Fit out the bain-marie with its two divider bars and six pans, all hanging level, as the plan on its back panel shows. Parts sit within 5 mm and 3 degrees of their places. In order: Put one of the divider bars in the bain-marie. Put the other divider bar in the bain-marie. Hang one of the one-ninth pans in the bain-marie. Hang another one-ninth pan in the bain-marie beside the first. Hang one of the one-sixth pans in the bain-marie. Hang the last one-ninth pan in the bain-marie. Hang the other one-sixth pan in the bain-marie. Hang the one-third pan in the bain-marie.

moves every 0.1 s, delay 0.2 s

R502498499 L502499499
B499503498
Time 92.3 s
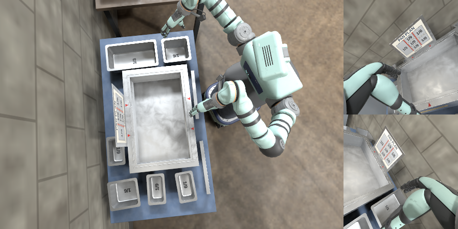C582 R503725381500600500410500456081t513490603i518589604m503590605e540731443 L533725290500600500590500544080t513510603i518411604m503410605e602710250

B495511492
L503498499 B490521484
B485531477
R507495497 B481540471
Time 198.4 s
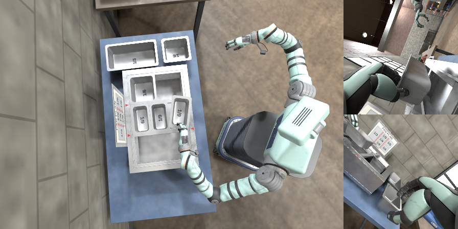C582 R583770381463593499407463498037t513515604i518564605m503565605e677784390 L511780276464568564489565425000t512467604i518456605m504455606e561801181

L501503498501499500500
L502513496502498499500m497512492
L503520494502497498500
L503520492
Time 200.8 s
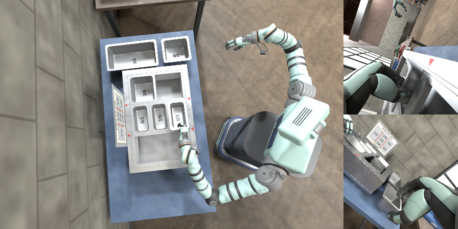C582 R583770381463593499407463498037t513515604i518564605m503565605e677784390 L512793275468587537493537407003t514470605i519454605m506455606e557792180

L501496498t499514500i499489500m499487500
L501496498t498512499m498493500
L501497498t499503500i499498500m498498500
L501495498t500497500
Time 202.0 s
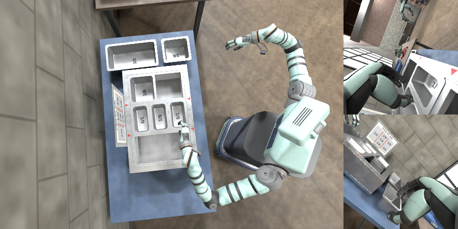C582 R583770381463593499407463498037t513515604i518564605m503565605e677784390 L512778273468587537493537407028t513481604i518441605m504441605e553783179

hold
hold
R489502505500499501500 L502497489501496498500t500505500i500495500m500495500
R476507511500498503500 L502495478501491496500
R466510515500498504500 L502494470502487494500
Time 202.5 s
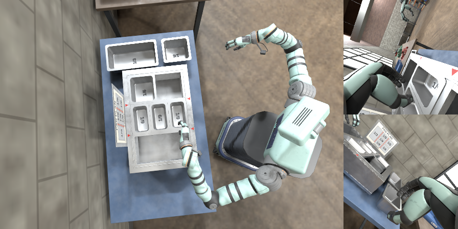C582 R582770382462593499407462498037t513515604i518564605m503565605e677784390 L512778272468587537494537407028t513481604i518440605m504440605e553783179

R461512518500498505500e463519493 L503492465503485493500
R458512519500498506500e459519490 L503492463503485492500
R458513519500498505500e459515489 L503492464503485492500
R458514519500498505500 L503492464503484492500
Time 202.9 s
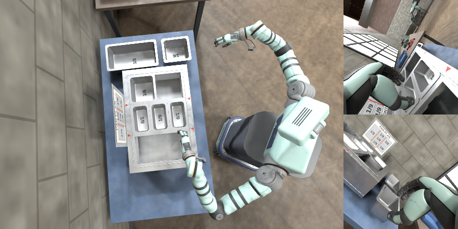C582 R566776389457590497410457495037t513515604i518564605m503565605e665790388 L513775258469589534516540410037t513486604i518436605m503436605e559779167

R458515519500497506500 L503493464502484492500e521486475
R459517518501498506500 L503492463502484492500e522487478
R461522516501498506500 L503492464502485492500
R465528511 L503493469502487494500
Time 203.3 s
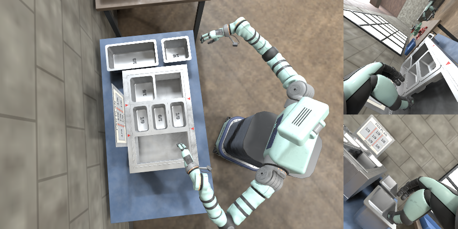C582 R547783398451587494413451491037t513515604i518564605m503565605e648795384 L514773243472591530542540419037t513486604i518436605m503436605e569772154

R470534507 L503495475502489495500
R478532503 L502497486501493497500
R486527499 L502498496
R493516499
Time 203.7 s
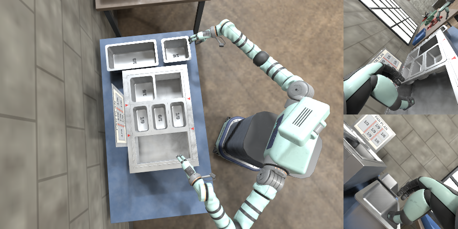C582 R532796402448585493416447489037t513515604i518564605m503565605e635796377 L515770230475593529560538429037t513486604i518436605m503436605e578768147

hold
hold
hold
L501499499
hold
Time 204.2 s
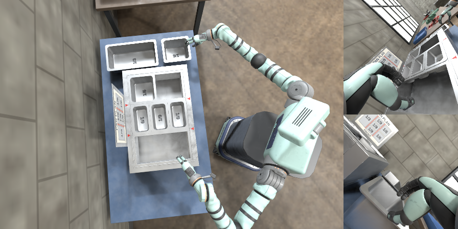C582 R529802402447585494416447489037t513515604i518564605m503565605e632798374 L515770230475593528560538430037t513486604i518436605m503436605e579768146

hold
R501498501
hold
hold
hold
